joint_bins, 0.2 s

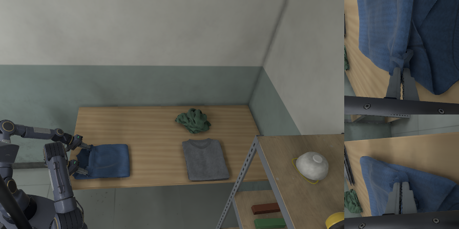R joints -50 73 -6 89 -58 72 61, 437 -3 43, 38 -68 -63, -30 55 -78, 2. L joints 29 62 32 85 9 21 -1, 615 96 42, 38 -68 -62, -30 54 -78, 3. Torso joints 518. Base. Camera -365 -782 1603, 69 21 -70, 37 -93 8

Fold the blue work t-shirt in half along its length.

126 131 130 125 130 130 129 0 133 127 129 131 128 128 126 0 128 128 128 128
